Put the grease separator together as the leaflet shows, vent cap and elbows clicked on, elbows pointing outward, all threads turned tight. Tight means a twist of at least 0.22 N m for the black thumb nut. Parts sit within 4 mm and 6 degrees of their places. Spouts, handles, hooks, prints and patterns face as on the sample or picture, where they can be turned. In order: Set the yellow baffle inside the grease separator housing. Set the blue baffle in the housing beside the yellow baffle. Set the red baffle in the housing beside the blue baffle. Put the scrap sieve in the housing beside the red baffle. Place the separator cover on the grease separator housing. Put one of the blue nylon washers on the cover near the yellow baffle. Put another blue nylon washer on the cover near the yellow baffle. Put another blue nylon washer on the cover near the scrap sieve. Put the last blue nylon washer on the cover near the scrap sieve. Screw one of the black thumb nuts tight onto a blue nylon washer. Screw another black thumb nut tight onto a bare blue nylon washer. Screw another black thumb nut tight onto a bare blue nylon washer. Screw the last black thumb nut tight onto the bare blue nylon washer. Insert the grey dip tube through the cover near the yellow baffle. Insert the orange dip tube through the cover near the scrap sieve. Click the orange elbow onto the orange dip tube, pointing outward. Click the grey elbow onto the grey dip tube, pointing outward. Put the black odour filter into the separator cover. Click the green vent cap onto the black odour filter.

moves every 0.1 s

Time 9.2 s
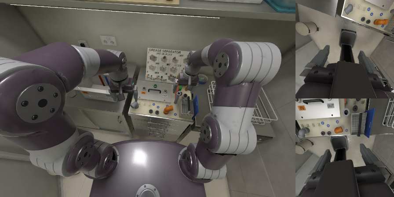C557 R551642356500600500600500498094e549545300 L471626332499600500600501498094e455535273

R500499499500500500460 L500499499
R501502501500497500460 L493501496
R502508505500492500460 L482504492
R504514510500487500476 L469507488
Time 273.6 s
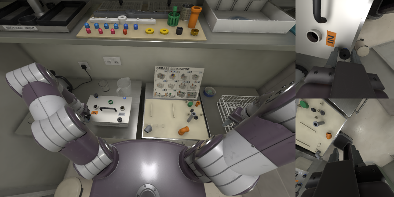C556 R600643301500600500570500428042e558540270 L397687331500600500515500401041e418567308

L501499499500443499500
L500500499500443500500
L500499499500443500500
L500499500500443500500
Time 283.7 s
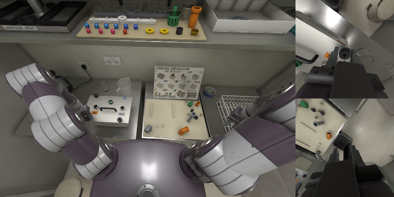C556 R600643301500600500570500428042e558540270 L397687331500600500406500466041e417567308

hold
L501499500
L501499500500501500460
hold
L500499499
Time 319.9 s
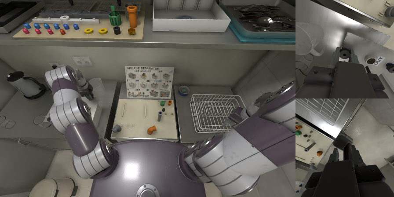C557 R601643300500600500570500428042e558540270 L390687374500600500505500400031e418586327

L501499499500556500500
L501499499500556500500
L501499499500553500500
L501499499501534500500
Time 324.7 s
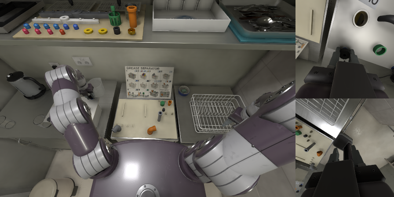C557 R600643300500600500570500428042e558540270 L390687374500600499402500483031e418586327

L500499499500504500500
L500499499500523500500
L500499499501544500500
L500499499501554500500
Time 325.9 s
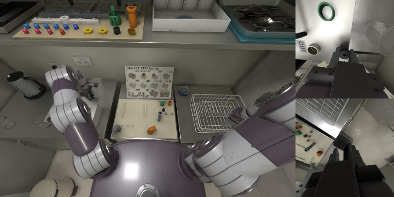C557 R600643300500600500570500428042e558540269 L390687374500600499522501598031e418586327

L500499499501556500500
L500499499501556500500
L500499499501557499500
L500499499501557499500
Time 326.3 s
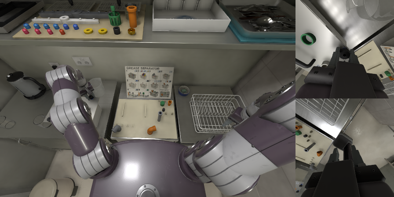C557 R600643300500600500570500428042e558540269 L390687374500600499580501559031e418586327

L500499499501557499500
L500499499501557499500
L500499499501557499500
L500499499501557499500
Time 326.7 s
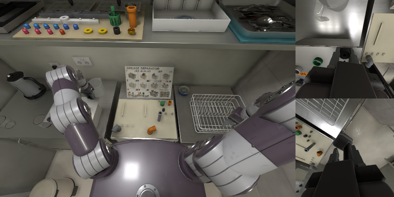C557 R600643300500600500570500428042e558540270 L390687374499600499596500471031e418586327

L500499499501557499500
L500499499501557499500
L500499499500557499500
L500499499500557500500
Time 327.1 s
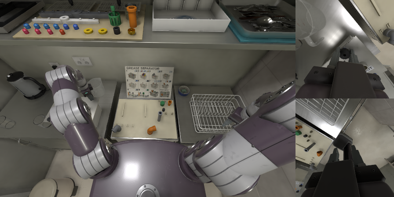C557 R600643300500600500570500428042e558540270 L390687374500600500544500410031e418586327

L500499499500557500500
L500499499500556500500
L500499499500556500500
L500499499501557500500
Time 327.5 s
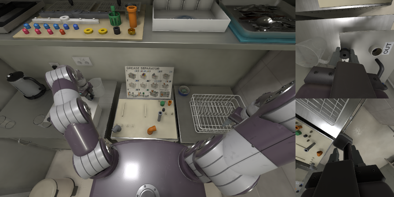C557 R600643300500600500570500428042e558540270 L390687374500600499464499407031e418587327

L500499499501554500500
L500499499501534500500
hold
L500499499501502500500
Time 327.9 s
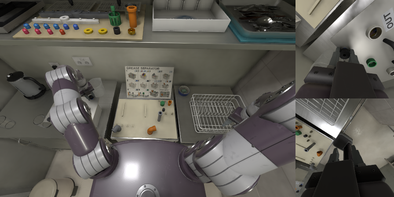C557 R600643300500600500570500428042e558540270 L390687374500600499423500436031e418587327

hold
L500499499501500500510
hold
hold
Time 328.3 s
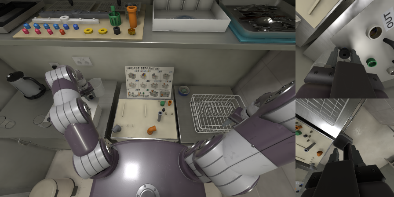C557 R600643300500600500570500428042e558540270 L390687374500600500423500436041e418586327

hold
L501499499500496500500
L501499499500479500500
L501499499500460500500
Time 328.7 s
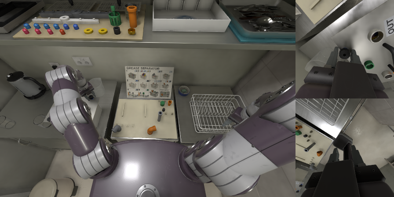C557 R600643300500600500570500428042e558540270 L390687374500600500431500427041e418586327

L501499498500450499500
L501499498500448499500
L500499499499448500500
L500499499499448500500
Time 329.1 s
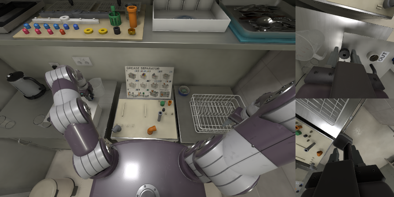C557 R600643300500600500570500428042e558540270 L390687374500600499507499400041e418586327

L500499499500448500500
L500499499500447500500
L501499499500447500500
L501499499500448500500
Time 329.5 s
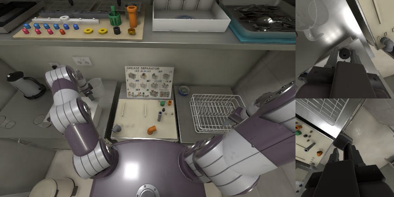C557 R600643300500600500570500428042e558540270 L390687374500600500574500433041e418586327

L500498499500448500500
L500499499500448499500
L500499499500447499500
L500499499499447500500
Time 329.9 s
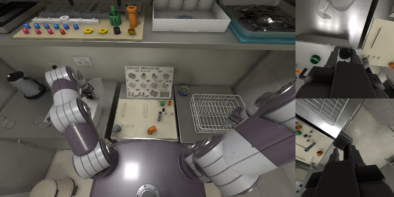C557 R600643300500600500570500428042e558540270 L390687374500600500600500503041e418586327

L500499499499448500500
L501499499500448500500
L501498499500448500500
L500498499500448500500
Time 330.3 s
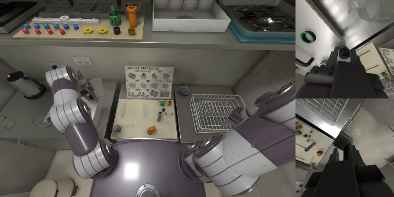C557 R600643300500600500570500428042e558540270 L390687374500600499571500571041e418586327

L500499499500447500500
L500499499500447500500
L501499499500448500500
L500499498500451500500
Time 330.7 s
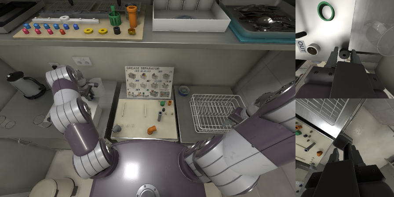C557 R600643300500600500570500428042e558540270 L390687374500600499502501600041e418587327

L500499498500469500500
L500499499501488500500
hold
L501499499500500500500
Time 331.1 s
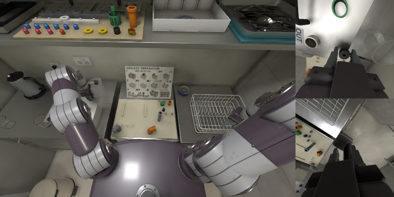C557 R600643300500600500570500428042e558540270 L390687374500600500483500599041e418586327

hold
hold
L500499499500500500460
hold
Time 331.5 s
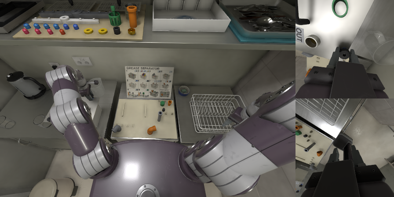C557 R600643300500600500570500428042e558540270 L390687374500600499483501599031e418587327

hold
L500498499
L500498499501504500500
L500498499501522500500
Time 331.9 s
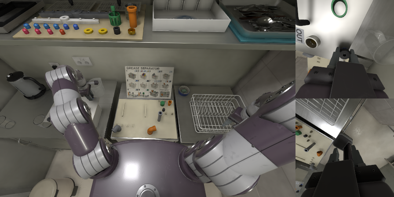C557 R600643300500600500570500428042e558540270 L390687374500600499489501599031e418586327

L500498499501542500500
L500498499501552500500
L500498499501554500500
L500499499501555500500
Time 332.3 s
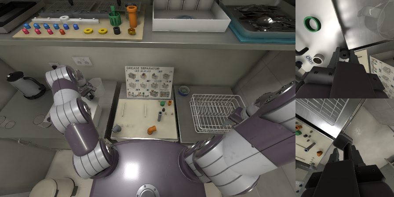C557 R600643300500600500570500428042e558540269 L390687374500600499559501581031e418587327

L500499499501555500500
L500499499501555500500
L500499499501554500500
L500499499501554499500
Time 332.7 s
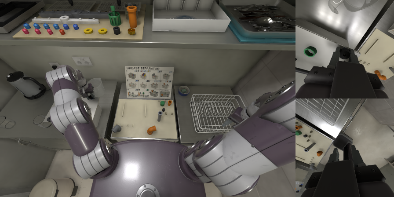C557 R600643300500600500570500428042e558540270 L390687374500600499597501524031e418587327

L500499499501554499500
L500499499501554499500
L500499499501555499500
L501499499501555499500
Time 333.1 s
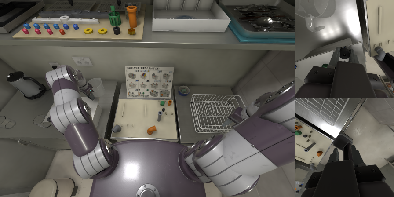C557 R600643300500600500570500428042e558540270 L390687374500600499585500448031e418587327

L501499499501555499500
L501499499500555499500
L501499499500551500500
L501499499500533500500
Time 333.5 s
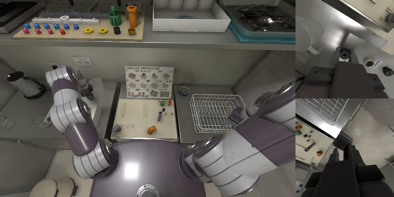C556 R600643301500600500570500428042e558540270 L390687374500600499526499403031e418587327

hold
hold
hold
L500499499500502500511
hold
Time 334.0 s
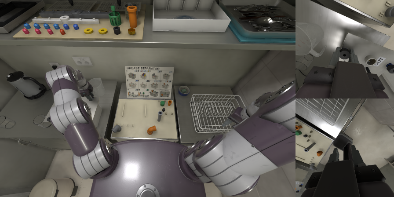C557 R600643300500600500570500428042e558540270 L390687374500600499515499401040e418587327

hold
hold
hold
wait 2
L501487499500500500508
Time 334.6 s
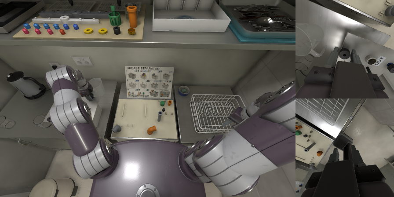C557 R600643300500600500570500428042e558540270 L390687374500600499514499401042e418587327

L503475499
L513467496
L527469493
L541477490
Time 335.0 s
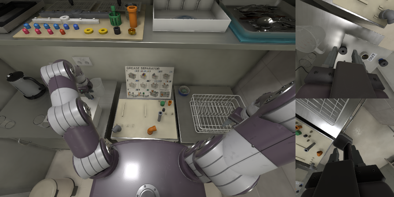C557 R601643300500600500570500428042e558540269 L394678373500600500514500401050e423577324

L552487488
L557496488500500499500
L557500488
L557502487
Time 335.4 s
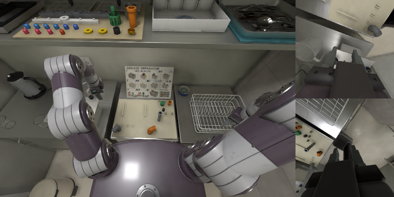C557 R600643300500600500570500428042e558540270 L417673369500600500514500401050e434568321

L557502487
L557502486
L557501487
L557502487
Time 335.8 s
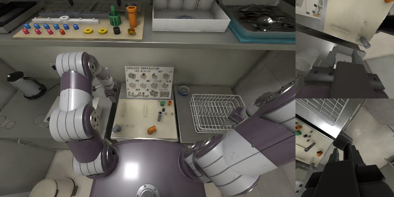C557 R600643300500600500570500428042e558540270 L441674364500600500514500401050e447564319

L557502487
L556502487
L557501487
L557502487
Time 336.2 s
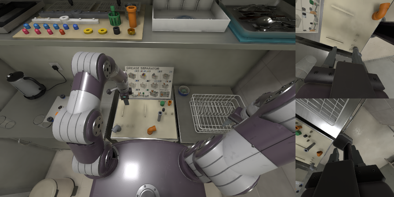C557 R600643300500600500570500428042e558540270 L461675360499600500514500401050e460563317

L557502487
L556502487
L556502487
L557502487
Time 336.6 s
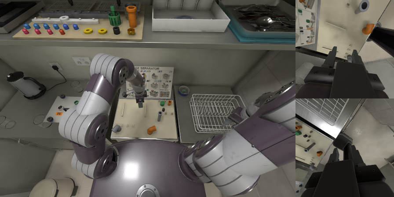C556 R600643301500600500570500428042e558540270 L488676355499600500514500401050e473564315

L557502487
L556504487
L554509488
L547519490
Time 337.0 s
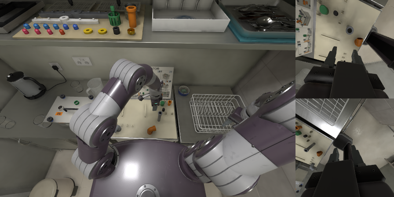C556 R600643301500600500570500428042e557540270 L508677351499600500514500401050e486568313

L537529491
L520533495
L507530498
L500518499
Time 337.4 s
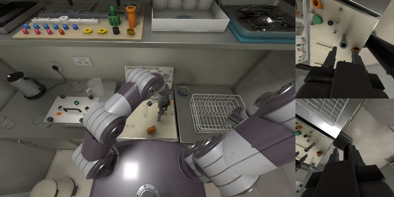C556 R600643301500600500570500428042e557540270 L521689349499600500514500401050e494578315

hold
L499500499
hold
hold
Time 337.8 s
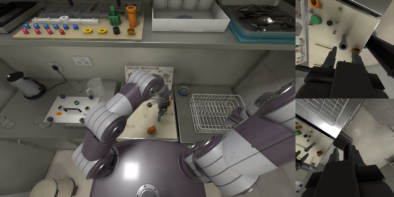C556 R600643301500600500570500428042e557540270 L521692349500600500513500401050e495580315

hold
hold
L498499500
hold
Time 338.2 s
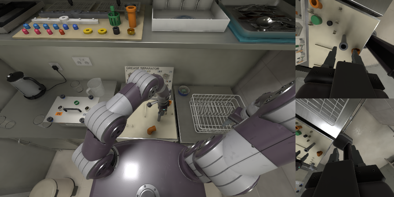C557 R600643300500600500570500428042e557540270 L521692349500600500513500401050e494580315

L498499499
hold
hold
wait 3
L499510501
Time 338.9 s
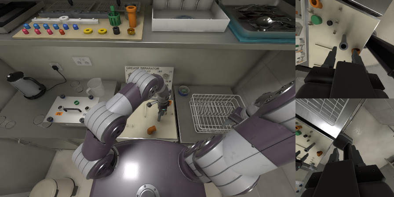C556 R600643301500600500570500428042e557540270 L521693349500600500513500401050e494579316

L499520503
L499524502
L499521501
L499513499
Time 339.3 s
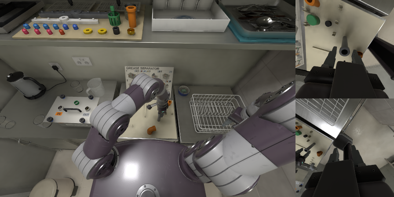C557 R600643300500600500570500428042e557540270 L521701350500600500513500401050e496587318

hold
hold
hold
hold
hold
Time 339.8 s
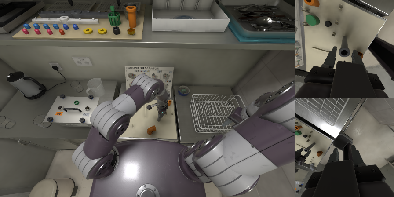C556 R600643301500600500570500428042e557540270 L521702350500600500513500401050e496588319

L499499500500500500460
L499499499500500500460
L499499499500500500460
L499499499500500500490
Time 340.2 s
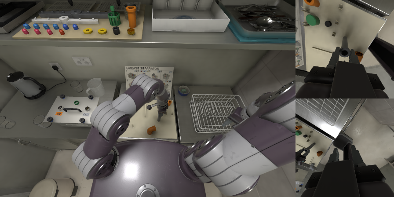C557 R600643300500600500570500428042e557540270 L521702350500600500513500401033e496588318

L499499499500500500490
L499499499500499500490
hold
hold
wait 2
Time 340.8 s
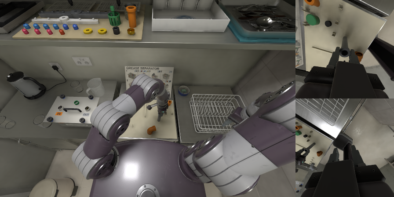C557 R600643300500600500570500428042e557540270 L521702350500600500514500401033e496588318

L499488499
L498476499
L497467499
L494463498
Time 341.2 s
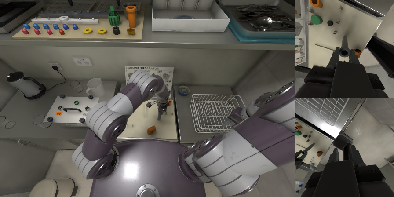C557 R600643300500600500570500428042e557540270 L520693350500600500514500401033e495581316

L483459499
L469458500
L457463501
L450470500
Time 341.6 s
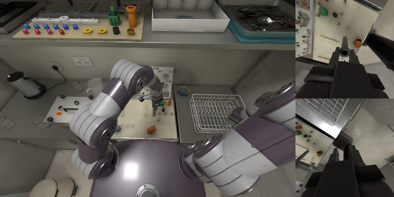C556 R600643301500600500570500428042e557540270 L510678350501600500514500401033e485567313

L446476500
L444480500
L443482501
L443483501
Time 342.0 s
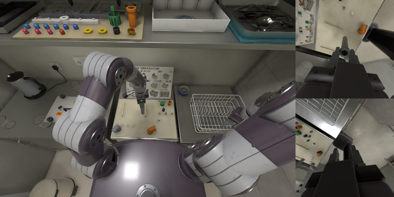C556 R600643301500600500570500428042e558540270 L488669351501600500514500401033e471558309

L443483501
L443483500
L443483500
L442483501
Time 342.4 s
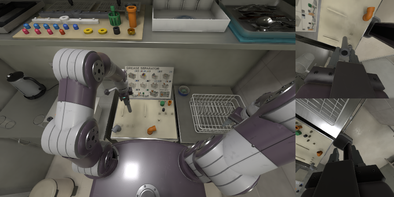C556 R600643301500600500570500428042e558540270 L465663351501600500514500401033e458553305

L443483501
L443483501
L443483500
L443483501
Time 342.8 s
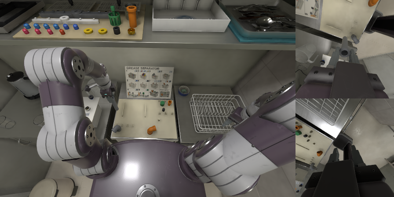C556 R600643301500600500570500428042e558540270 L439655351501600500514500401033e448550302

L443483501500501501500
L443484501
L443484500
L443483501
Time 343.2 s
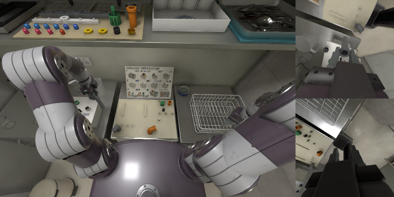C556 R600643301500600500570500428042e558540270 L418649351501600500514499401033e439549301

L443483501
L445484501
L450489500
L459496500
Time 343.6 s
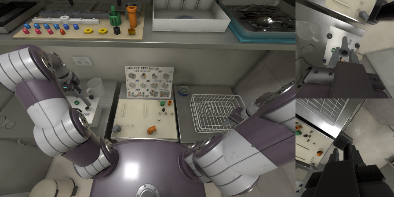C556 R600643301500600500570500428042e558540270 L394643351501600499514499401033e429551302

L475506500
L490514500
L498511499
hold
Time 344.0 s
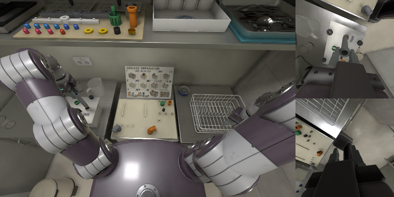C557 R601643300500600500570500428042e558540270 L390647351500600499514499401033e425554304

hold
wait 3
L501499499
hold
hold
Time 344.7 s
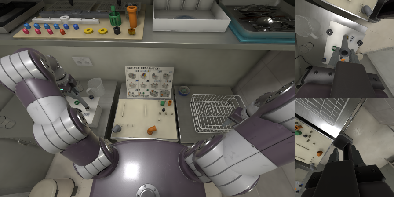C556 R600643300500600500570500428042e558540270 L390647351500600499514499401033e425554304

L501499499
hold
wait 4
L500504496
L499509494
